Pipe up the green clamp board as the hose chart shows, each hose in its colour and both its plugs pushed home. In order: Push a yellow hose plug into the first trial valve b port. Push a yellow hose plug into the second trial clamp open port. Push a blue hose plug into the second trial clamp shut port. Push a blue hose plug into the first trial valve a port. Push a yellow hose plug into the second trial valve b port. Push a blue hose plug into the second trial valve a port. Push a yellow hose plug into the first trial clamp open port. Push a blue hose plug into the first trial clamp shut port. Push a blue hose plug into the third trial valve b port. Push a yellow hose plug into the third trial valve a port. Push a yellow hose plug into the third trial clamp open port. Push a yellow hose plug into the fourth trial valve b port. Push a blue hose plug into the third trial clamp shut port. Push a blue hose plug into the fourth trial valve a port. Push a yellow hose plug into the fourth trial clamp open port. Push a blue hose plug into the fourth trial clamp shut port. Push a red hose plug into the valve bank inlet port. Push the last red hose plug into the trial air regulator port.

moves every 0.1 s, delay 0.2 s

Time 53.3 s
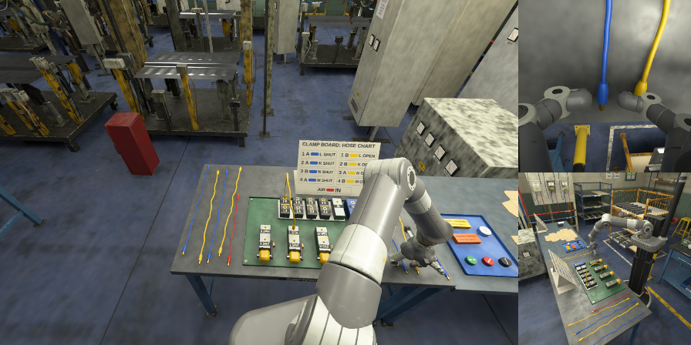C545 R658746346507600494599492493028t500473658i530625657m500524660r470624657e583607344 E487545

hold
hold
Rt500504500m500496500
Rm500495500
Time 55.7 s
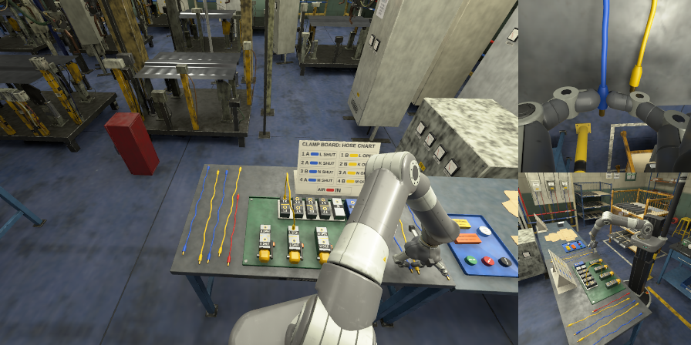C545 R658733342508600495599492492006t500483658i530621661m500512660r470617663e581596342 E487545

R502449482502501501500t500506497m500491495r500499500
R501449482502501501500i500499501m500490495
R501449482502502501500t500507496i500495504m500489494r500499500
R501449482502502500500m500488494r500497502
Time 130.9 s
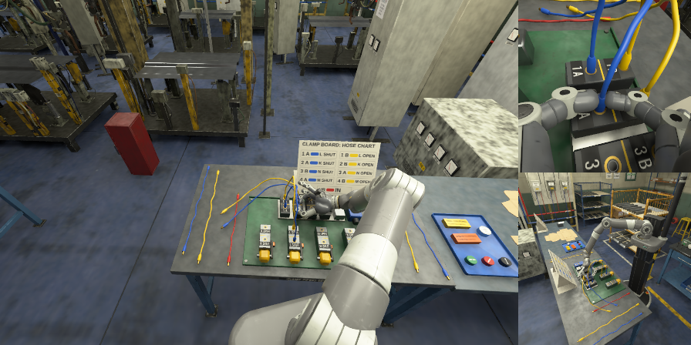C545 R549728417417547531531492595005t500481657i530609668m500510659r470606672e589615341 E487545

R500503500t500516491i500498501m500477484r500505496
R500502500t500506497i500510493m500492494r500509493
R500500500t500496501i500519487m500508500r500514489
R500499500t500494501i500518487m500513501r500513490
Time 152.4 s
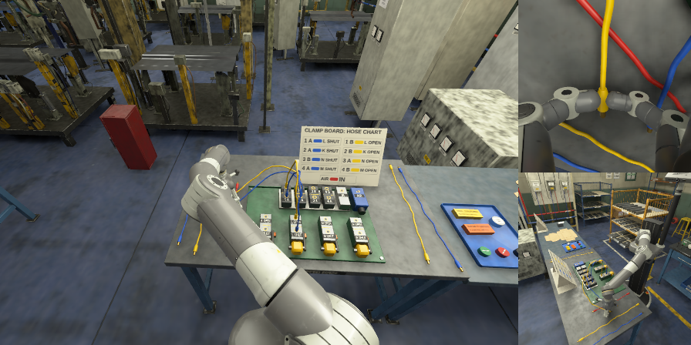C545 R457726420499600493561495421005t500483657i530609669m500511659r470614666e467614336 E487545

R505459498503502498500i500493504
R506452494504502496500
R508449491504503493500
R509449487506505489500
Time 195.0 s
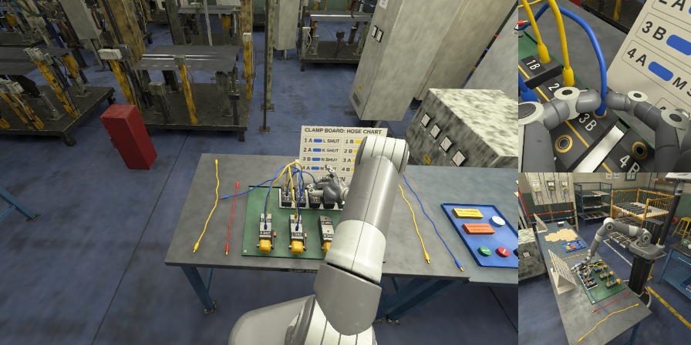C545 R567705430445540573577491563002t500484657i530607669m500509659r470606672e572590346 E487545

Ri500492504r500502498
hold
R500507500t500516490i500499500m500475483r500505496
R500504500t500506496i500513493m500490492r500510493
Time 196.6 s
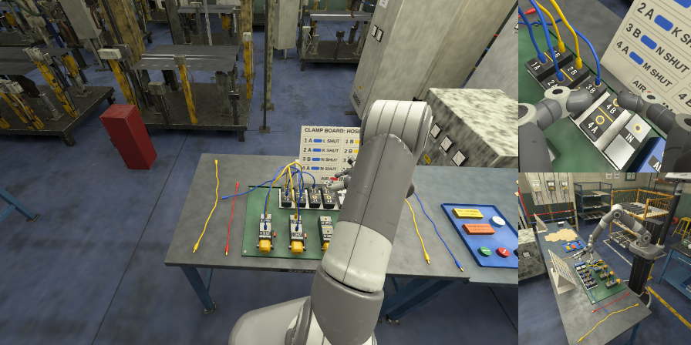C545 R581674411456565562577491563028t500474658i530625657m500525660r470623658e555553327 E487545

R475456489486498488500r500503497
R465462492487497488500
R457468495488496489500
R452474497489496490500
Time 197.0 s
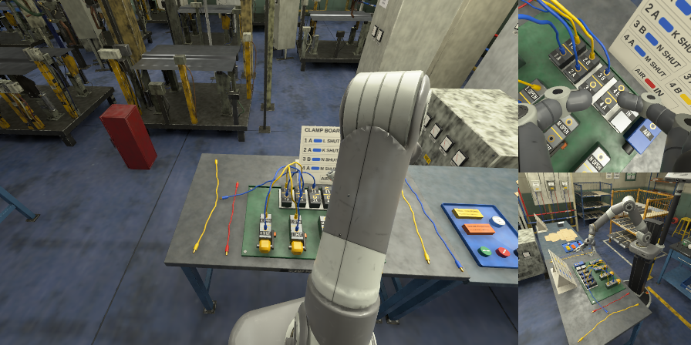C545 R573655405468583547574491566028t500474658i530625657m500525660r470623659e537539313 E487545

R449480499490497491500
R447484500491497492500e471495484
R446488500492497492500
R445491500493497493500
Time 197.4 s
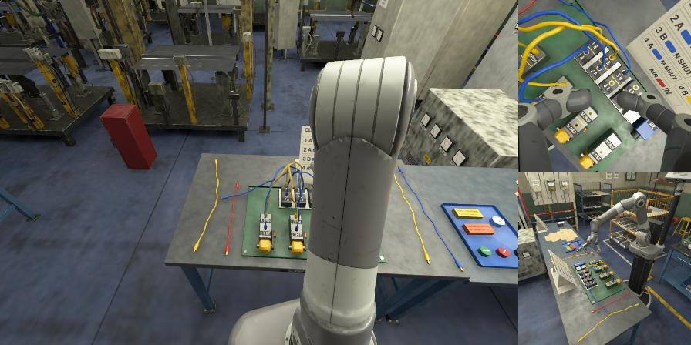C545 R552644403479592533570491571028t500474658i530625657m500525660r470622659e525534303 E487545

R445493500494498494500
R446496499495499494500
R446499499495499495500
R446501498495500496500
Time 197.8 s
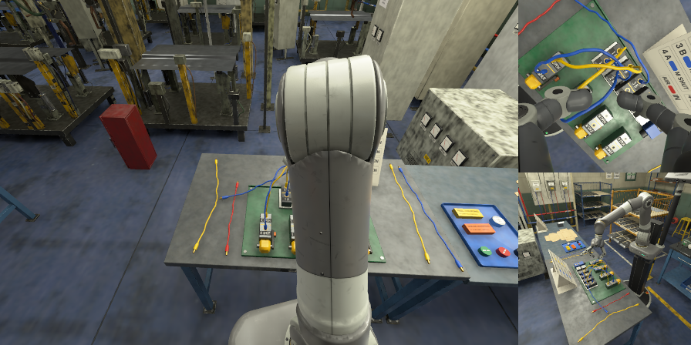C545 R529640403488597523567491573028t500474658i530625657m500525660r470622659e515533299 E487545

R447504498496501496500
R447507497496502496500e471509502
R448510495497503497500e470510501
R449514493497504497500
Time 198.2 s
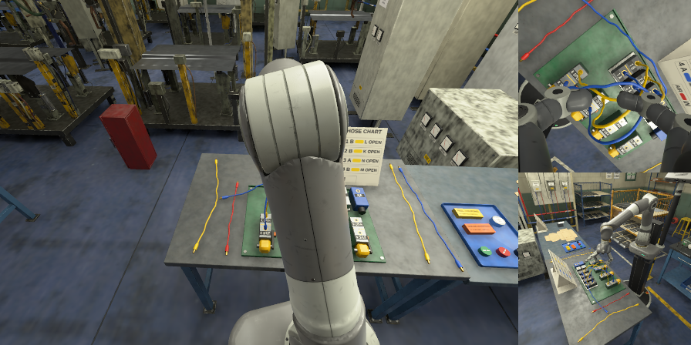C545 R506641402495598516568492573028t500474658i530625657m500525660r470622659e504536299 E487545

R452518490498507498500
R455522487499510499500
R458527484500512500500
R462531482500514501500
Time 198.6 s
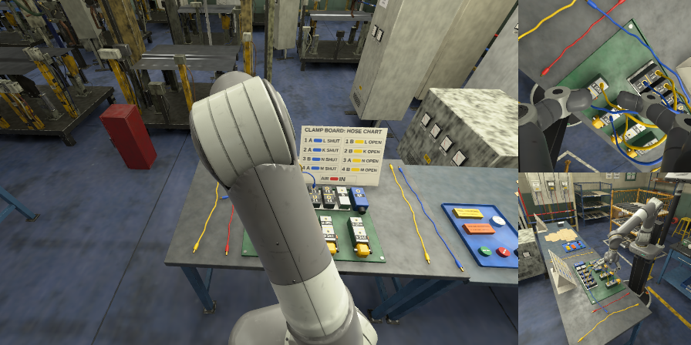C545 R484648398500599513574491567028t500474658i530625657m500525660r470622659e491541299 E487545

R468534479501516501500
R474536478502518501500
R478537477502518502500
R480537477502518501500
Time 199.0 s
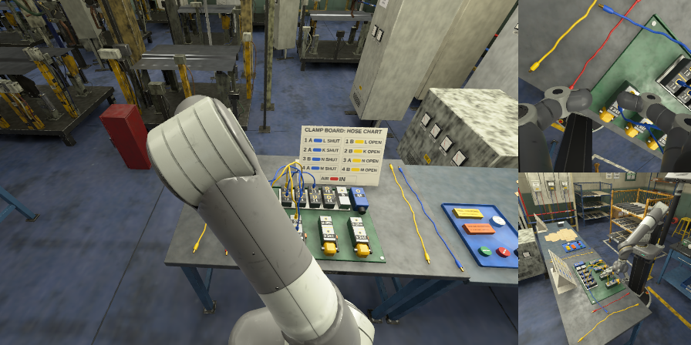C545 R468662390503599513587491548028t500474658i530625657m500525660r470622659e480547295 E487545

R482536477501518501500
R483536476501518501500
R482537475500518500500
R480537474498517500500
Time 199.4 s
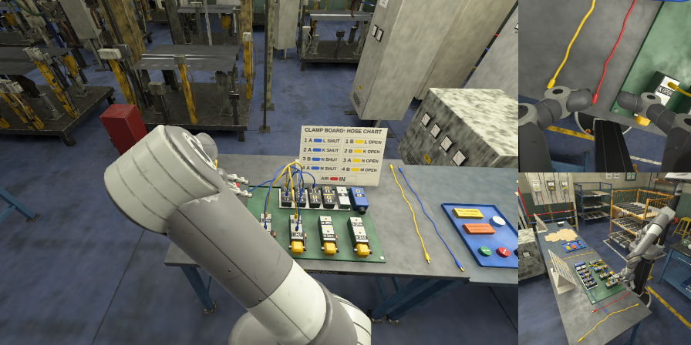C545 R459679380505599514597492521028t500474658i530625657m500525660r470622659e469554291 E487545

R477536475496517500500
R474536475495516500500
R473535476494515501500
R474533479493513502500
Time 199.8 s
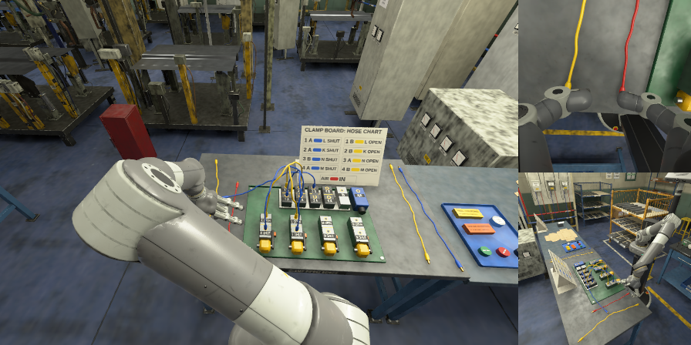C545 R450695369509599508599492494027t500474658i530625657m500525660r470622659e457565288 E487545

R478531483493510502500
R483528488494507502500e488524507
R488524492496504502500e491520507
R493520496498502501500e495514508
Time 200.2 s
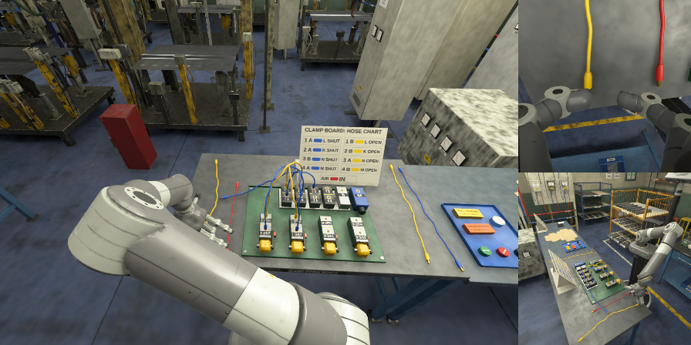C545 R439710360508600497597492477027t500474658i530625657m500525660r470622659e450577290 E487545

R497513498499501501500e498508506
R499506499
hold
hold
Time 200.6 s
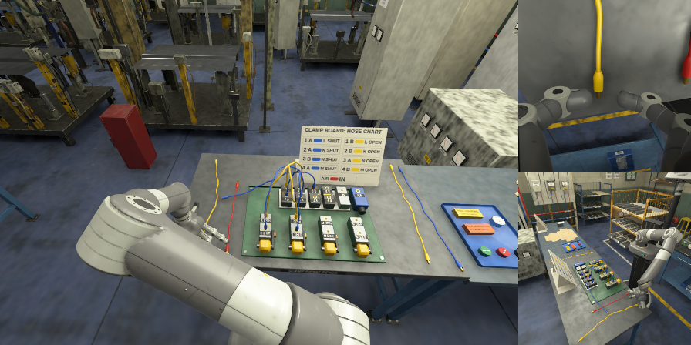C545 R436717358506600493596492474027t500474658i530625657m500525660r470622659e448581292 E487545

hold
hold
R500509502500499501500
R499518503
R499520503500499501500
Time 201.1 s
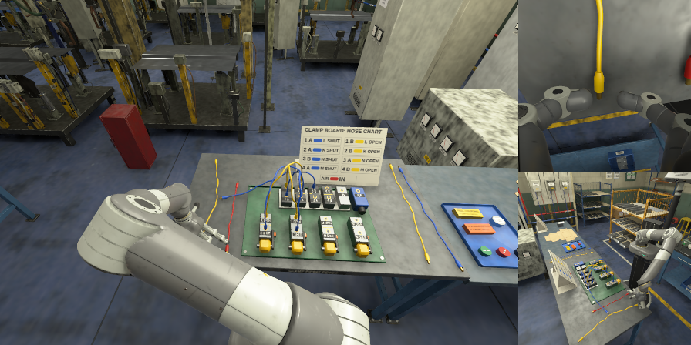C545 R436718358506600493596493474027t500474658i530625657m500525660r470622659e448582293 E487545

R499515502501498502500
R500508501
hold
R500500500500500500500
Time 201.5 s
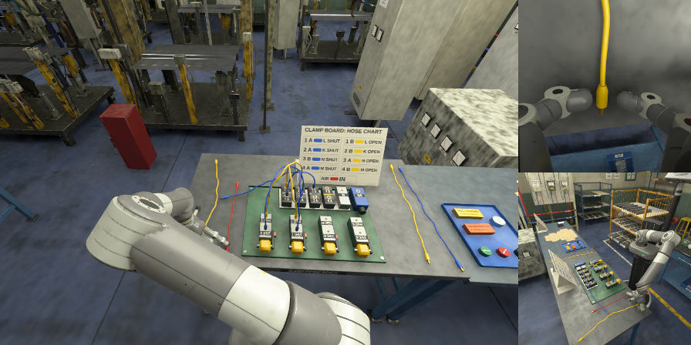C545 R436725359504600494597494476027t500474658i530626656m500525660r470622659e448586296 E487545

R500500500i500498502
hold
Ri500498502
hold
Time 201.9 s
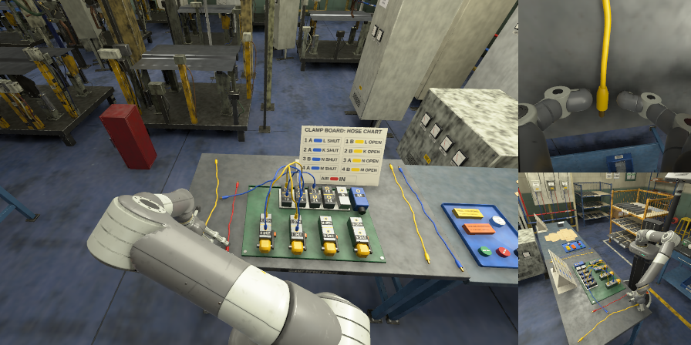C545 R435726360505600494597494476027t500474658i530626656m500525660r470622659e447586296 E487545

hold
Rt500504500m500495500r500502498
Rt500505500i500499501
Rm500494500
Rt500503500m500494500r500503497
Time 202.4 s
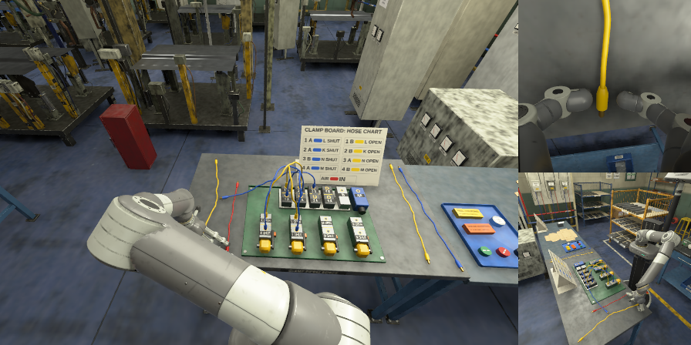C545 R435726360505600494597494476024t500475658i530626656m500522661r470622660e447586296 E487545

Rt500503500m500494500
Rt500503500m500494500
Rt500504500m500494500
Rt500504500m500494500
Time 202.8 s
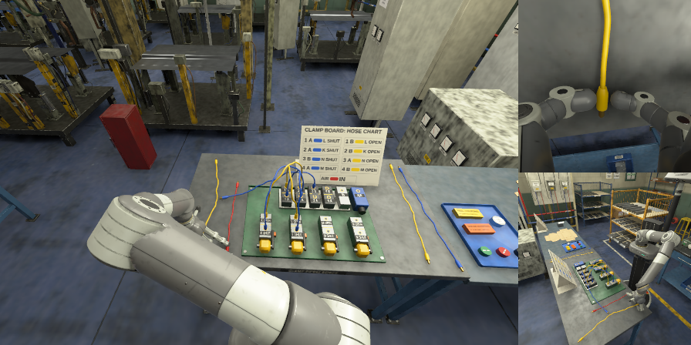C545 R435726360505600494597494476013t500479658i530626656m500515661r470621660e447586296 E487545

Rt500502498m500495497
Rt500509494i500495504m500484489r500500499
Rt500516489i500492507m500474480r500497503
Rt500518488i500492507m500472479r500494505
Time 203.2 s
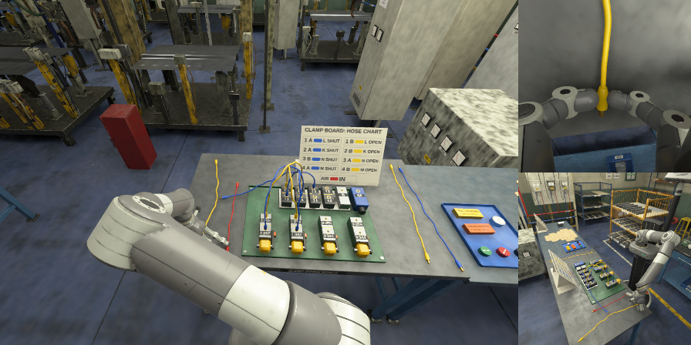C545 R435726360505600494597494476007t500481658i530626656m500512661r470621661e447586296 E487545

Rt500519489m500472480r500494505
Ri500493506r500493505
Rt500518490i500492507r500494504
Ri500491507r500496503
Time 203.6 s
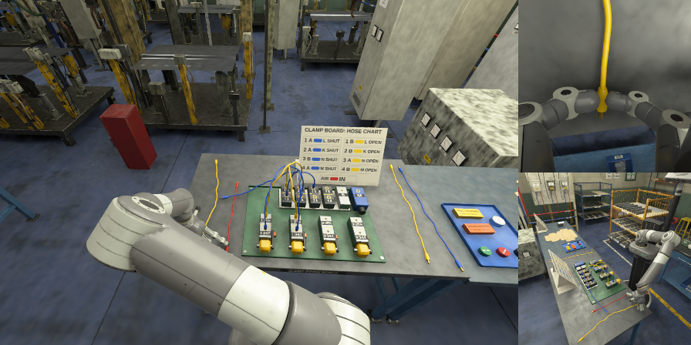C545 R436725360505600494597493476004t500483657i530623659m500511659r470613666e447586296 E487545

Ri500490508r500495503
Ri500488509
Rr500498501
Rr500497501
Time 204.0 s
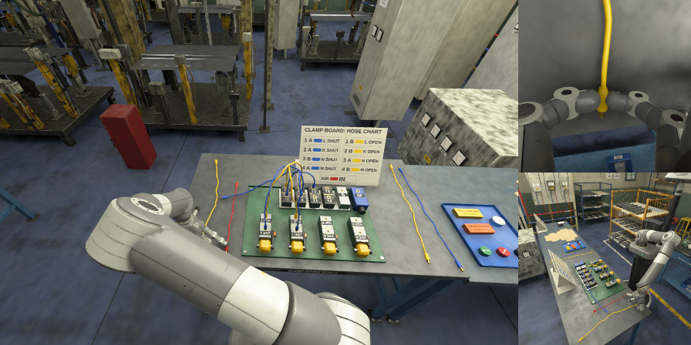C545 R436725360507600494597492476004t500483657i530618663m500511659r470607671e447587295 E487545

hold
R499498499r500496502
R498487498r500494503
R497473496
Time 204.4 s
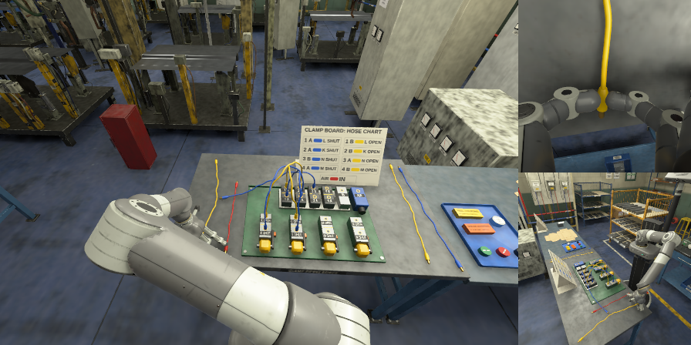C545 R436725360508600494597491476004t500483657i530613666m500511659r470603673e447586295 E487545

R497459494500499503500
R496451492500497501500r500497501
R496448492500496500500
R495448491500496500500
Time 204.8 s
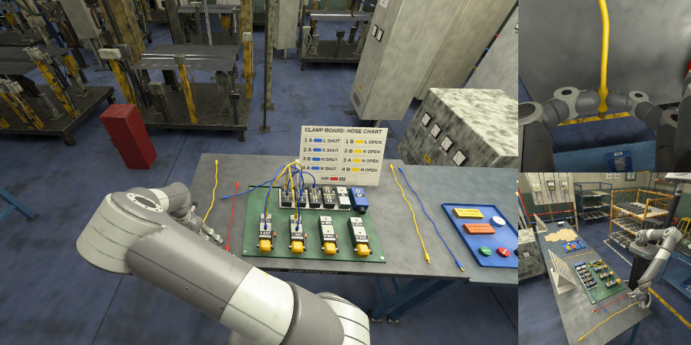C545 R434711358504600494597495478004t500483657i530605672m500511659r470597675e451574289 E487545

R495447490500495499500
R497448489499493499500
R497448488499491499500
R498447489500490499500
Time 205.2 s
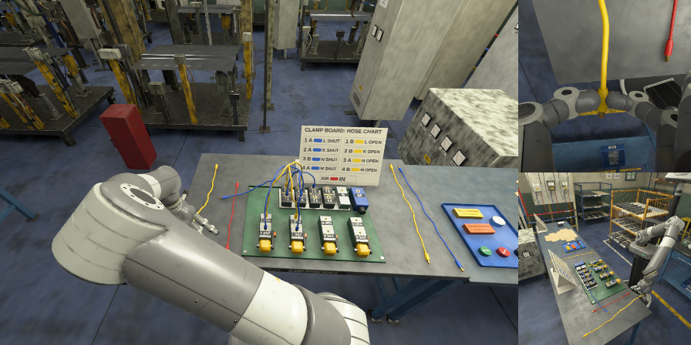C545 R432688353504600495599495485004t500483657i530605672m500511659r470595676e459559281 E487545

R500447489500490499500
R503447490499488499500
R505448491499486499500
R509448493498485498500
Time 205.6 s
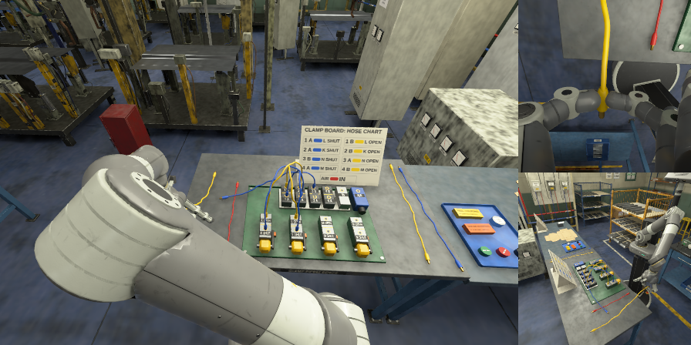C545 R432665348505600496600495500004t500483657i530605672m500511659r470596676e471547274 E487545

R514448495498484498500
R521451500497483498500e529482498
R528455504496483498500
R533459509496483497500
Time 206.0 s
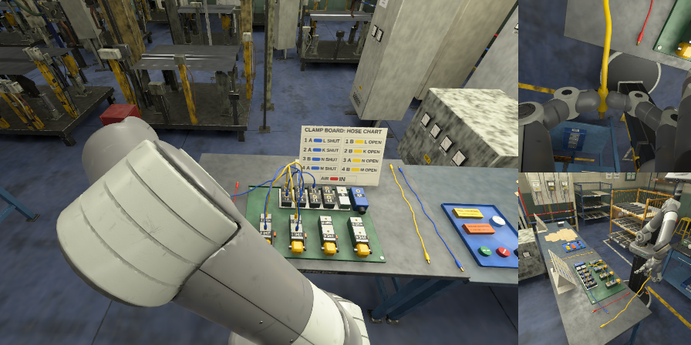C545 R437642345506600496597495524004t500483657i530605672m500511659r470596676e485537271 E487545

R538464514496483497500
R541470518496484496500
R543474520496486496500
R543477522496487496500
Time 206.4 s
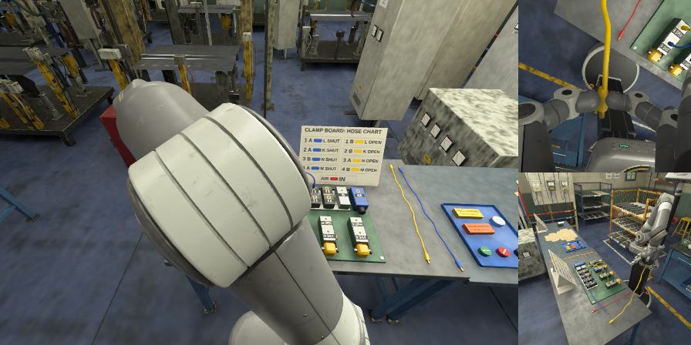C545 R452625350510599493588494548004t500483657i530605672m500511659r470596676e497532274 E487545

R545480524497487496500
R545484526497487497500
R545487527498488497500
R544489529499489497500
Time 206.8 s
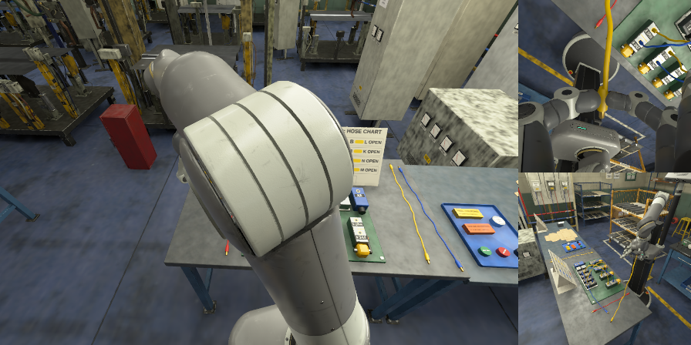C545 R472616359516598491575494565004t500483657i530605672m500511659r470596676e503531278 E487545

R543491530500489498500e500502511
R543493531501489499500e500502511
R542495532501490501500e502502513
R541497534502490502500e503503515
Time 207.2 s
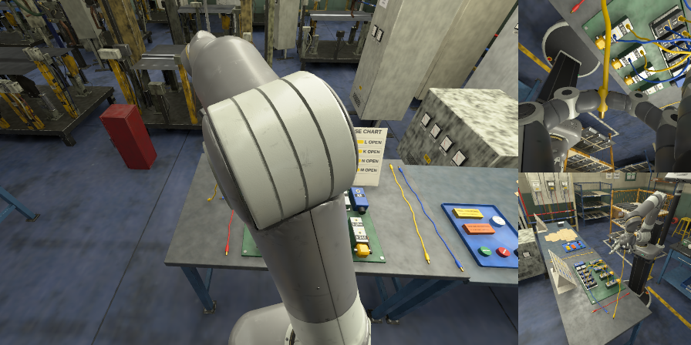C545 R489612370520598492564493576004t500483657i530605672m500511659r470596676e503531282 E487545

R540500536504490503500
R538502538505491506500
R537504538506491508500
R536508540507491510500
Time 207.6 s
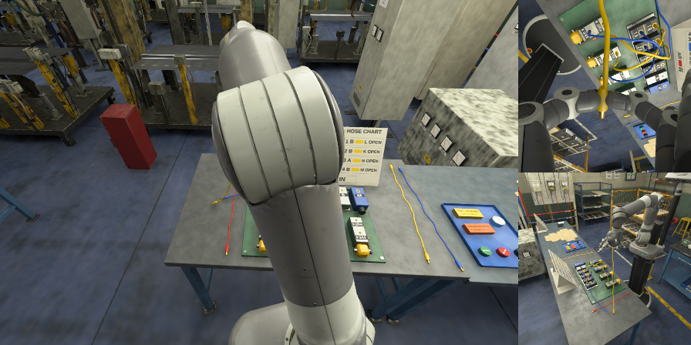C545 R509611387517599498550493586004t500483657i530605672m500511659r470596676e505533292 E487545

R534513540507492512500
R532517539508493514500
R531522536508494516500
R530525532508495517500
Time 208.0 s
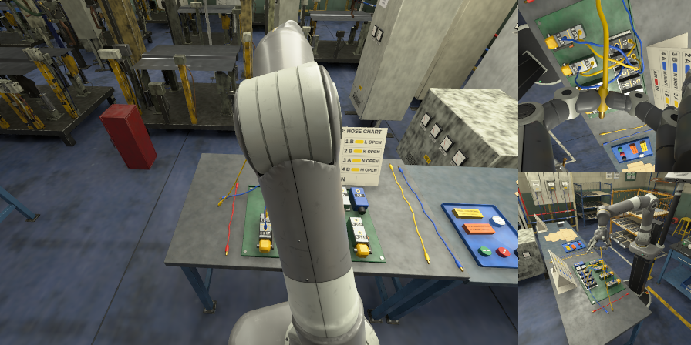C545 R524615405501600507539493592004t500483657i530605672m500511659r470596676e510537304 E487545

R530530528509496518500
R530534523509496518500
R530538517508497518500
R530542513507497518500e532521530
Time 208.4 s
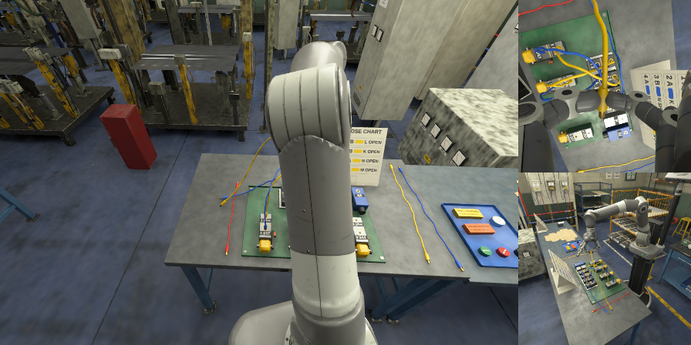C545 R537628418475595517534492594004t500483657i530605672m500511659r470596676e522543318 E487545

R530545509507498518500e535524530
R528547505507498518500e539527528
R528548501506498517500
R526549498505499517500
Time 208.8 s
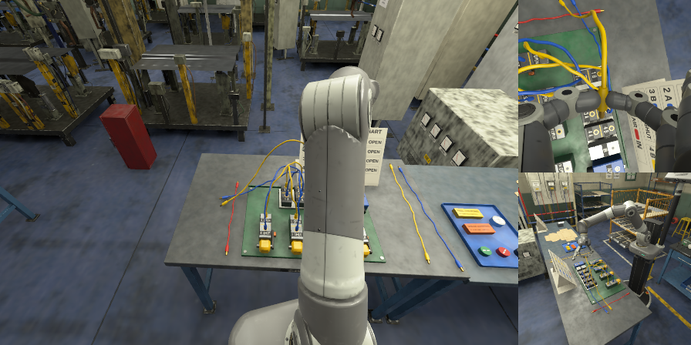C545 R550646423450584523531492595004t500483657i530605672m500511660r470596676e537553331 E487545

R523550496505499517500
R520551492506498517500
R516551490506498517500
R511551488505498517500
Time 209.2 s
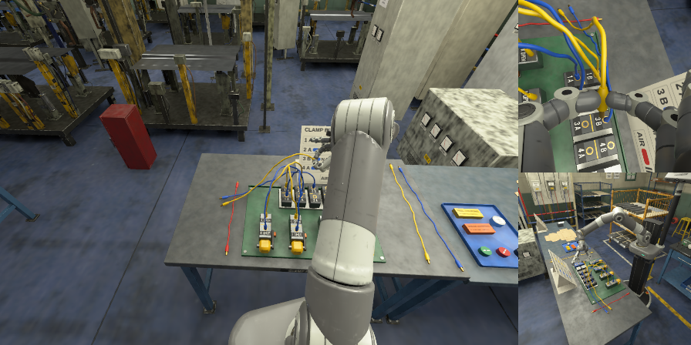C545 R561667422431567527529491595004t500483657i530605672m500511660r470596676e558570341 E487545

R504550488504498515500e536551510
R499544489503498512500e526545507
R494537492502499508500e517537506
R493530495501499505500e510527503
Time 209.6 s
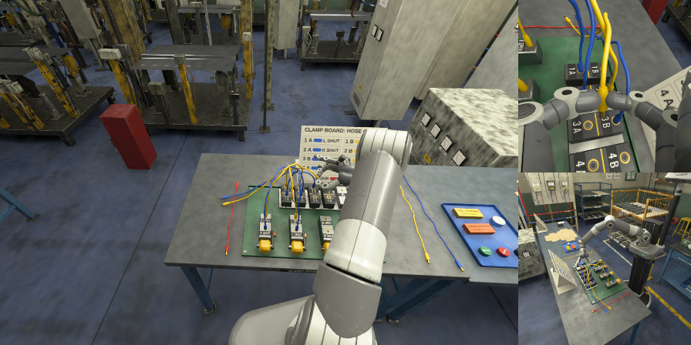C545 R565689417416547528527491596004t500483657i530605672m500511660r470596676e574592345 E487545

R493523498e505519503
R495514499500500501500e500511503
R498506499
R500501500
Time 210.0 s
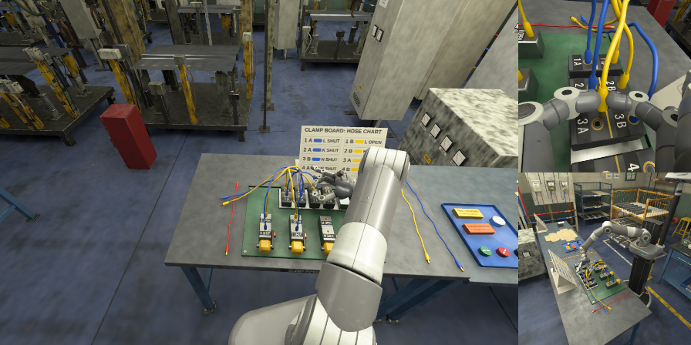C545 R562701416413540527526492596004t500483657i530605672m500511660r470596676e577601346 E487545

hold
hold
hold
hold
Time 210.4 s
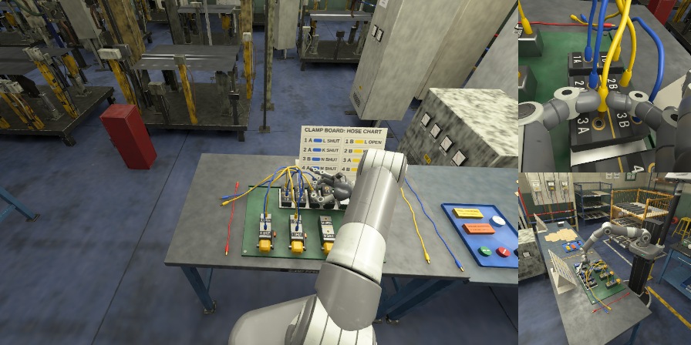C545 R562702416413540528527492596004t500483657i530605672m500511660r470596676e577602346 E487545

hold
Rm500471479r500499500
hold
hold
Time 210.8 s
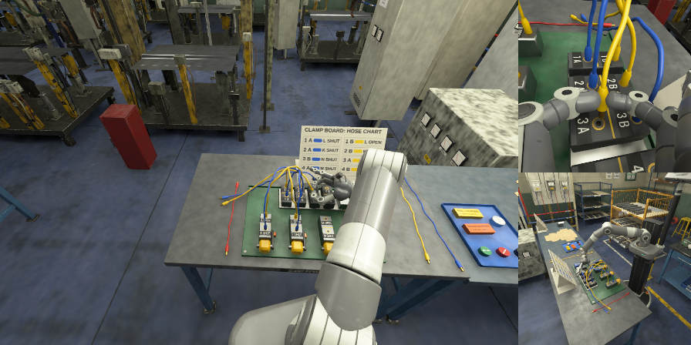C545 R562701416413540528527492596004t500483657i530605672m500511660r470595676e577602346 E487545

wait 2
R502504498t500515491m500473481
R504508496t500514492m500475483
R502508497t500513493m500477485
R499506500t500512493m500478485
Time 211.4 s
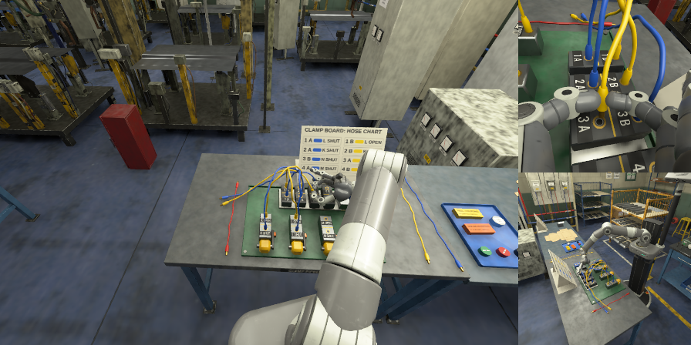C545 R563703415413540528527492596004t500483657i530605672m500511660r470594676e577602346 E487545

R498506501t500512494m500478486
R498505501t500511494m500479486
R498504500m500479487
R498503500m500480487
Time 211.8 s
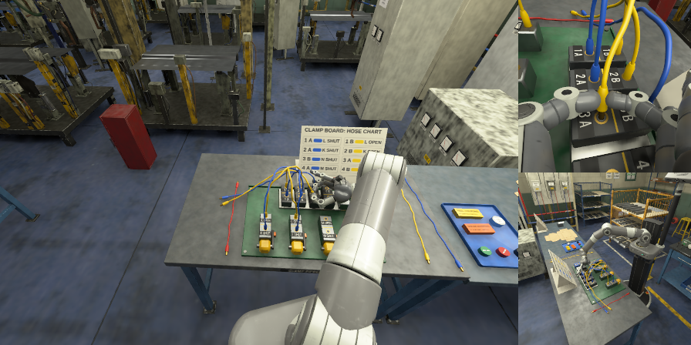C545 R563705415413540528527492596005t500483657i530605672m500511660r470594676e578605347 E487545

hold
hold
hold
hold
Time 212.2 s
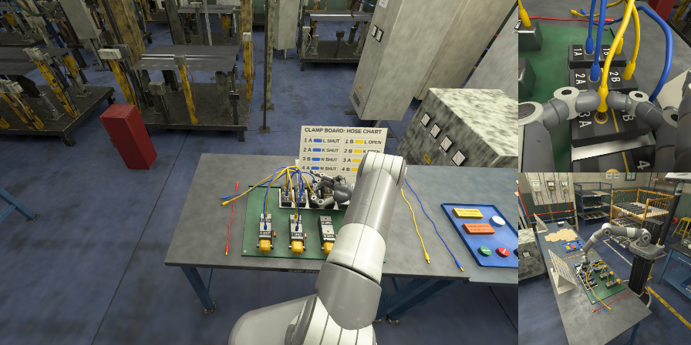C545 R563705415413540528527492596005t500483657i530605672m500511660r470594676e578604347 E487545

Rt500510495
hold
hold
hold
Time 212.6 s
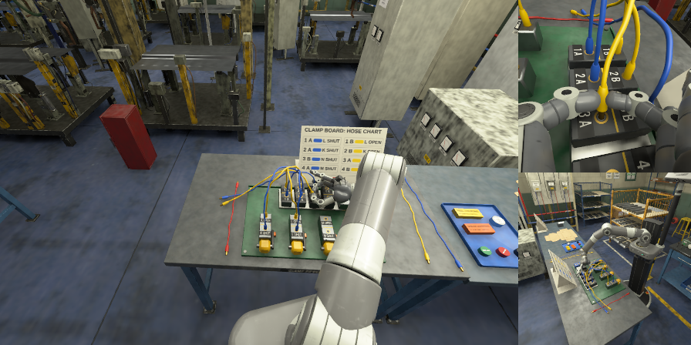C545 R563705415413540528527492596005t500483657i530605672m500511660r470594676e578605347 E487545

hold
hold
R503501499
R507500498
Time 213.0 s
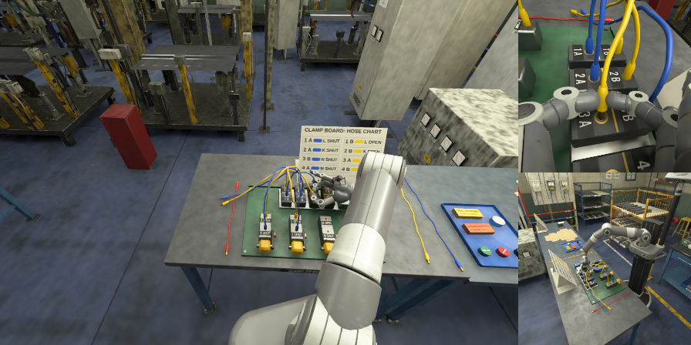C545 R562705415413541528527492596005t500483657i530605672m500511660r470594676e578604347 E487545

R510500498
R512501498
R512502497
R511503497
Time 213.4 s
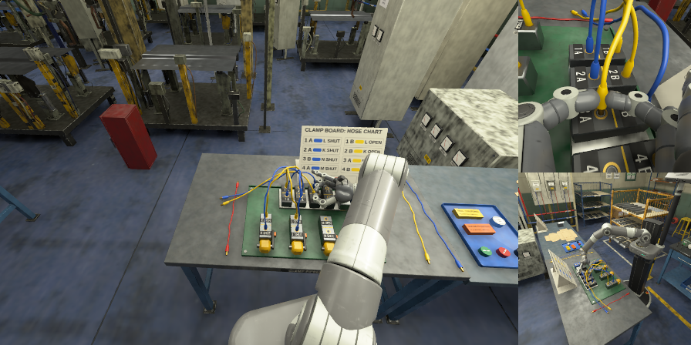C545 R566705415413540528527492596005t500482659i530605672m500511660r470594676e580605346 E487545

Rt500512492
R503503499
R499504500
R497505500
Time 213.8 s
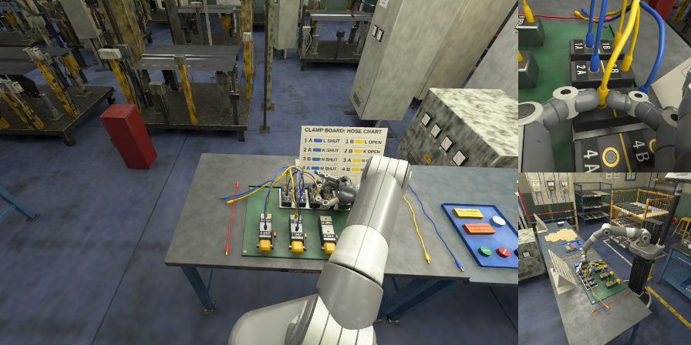C545 R568705414413540528527492596006t500482659i530605672m500511660r470594676e581606345 E487545

R496505500
R497503500
hold
hold
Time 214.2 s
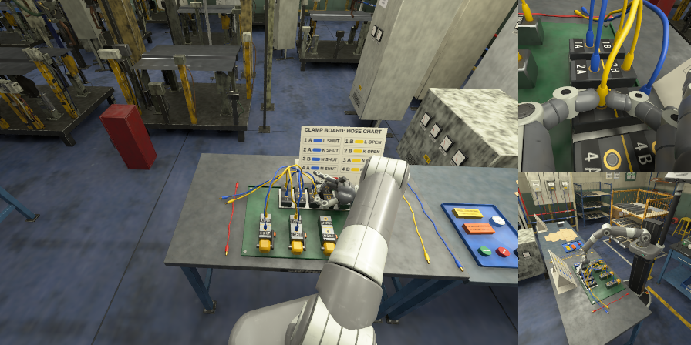C545 R567706414413540528527492596006t500482659i530605672m500511660r470594676e580607346 E487545

Rt500506496i500501499m500490494
R499501500t500501500i500501500m500499500
R498499501t500498500i500501500m500501500
R497496501t500497500m500503500
R495490501t500495500m500504500
R494486501t500492500i500505497m500510500r500509496
